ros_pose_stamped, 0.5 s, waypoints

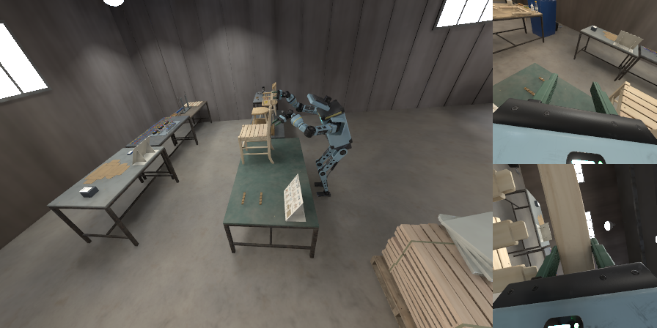R 728 -181 1467, 91 39 14, -15 0 99, 56. L 699 304 1283, 84 42 -35, 44 -90 0, 63. Base. Camera 641 2235 2104, 18 -80 -57, -98 -14 -12
right_pose: {position: {x: 0.7280, y: -0.1809, z: 1.4665}, orientation: {x: 0.344, y: 0.557, z: 0.619, w: 0.433}}
right_gripper: {position: 0.0565}
left_pose: {position: {x: 0.6987, y: 0.3042, z: 1.2832}, orientation: {x: -0.799, y: -0.187, z: -0.556, w: 0.130}}
left_gripper: {position: 0.0631}
base: {forward: 0.0000, left: 0.0000, turn_left: 0.000}

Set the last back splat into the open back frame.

right_pose: {position: {x: 0.7311, y: -0.1711, z: 1.4440}, orientation: {x: 0.345, y: 0.558, z: 0.622, w: 0.427}}
right_gripper: {position: 0.0465}
left_pose: {position: {x: 0.6988, y: 0.3047, z: 1.2830}, orientation: {x: -0.799, y: -0.187, z: -0.556, w: 0.130}}
